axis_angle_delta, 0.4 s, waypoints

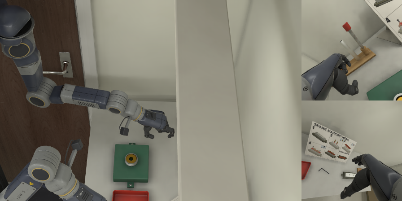R 566 -174 402, 0 0 -100, 100 0 0, 96, tips 15 -12 123, 21 106 124, 4 106 125, -13 107 122, -28 104 102. L 552 323 91, 23 8 -97, -91 -33 -25, 32, tips 16 -15 114, 15 -80 117, 6 -43 73, -10 -40 65, -21 -39 59. Base. Camera 918 -650 1664, -24 56 -79, 91 42 2

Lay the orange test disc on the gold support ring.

right position: 0.0 0.1 0.0
left position: 5.1 8.3 -1.7; rotation: 0.52 0.75 0.40 11.0; gripper: 2.8; thumb: 0.0 0.0 -0.7; index: 0.0 0.2 -0.9; middle: 0.0 -0.1 0.1; ring: -0.1 0.0 0.1; little: 0.0 0.0 0.1
base: 0.0 0.0 0.0
